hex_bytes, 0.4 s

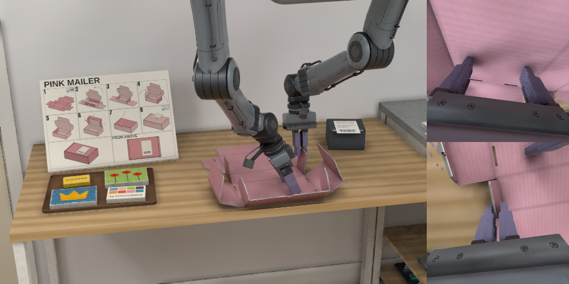R 253 784 1864, 4 98 -20, -98 0 -21, 11. L 206 825 1721, 40 91 8, -20 0 98, 80. Base. Camera 1585, -1 37 93, 100 2 0

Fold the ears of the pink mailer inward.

8017F58017F98037FDF58800800800800800800253800800800
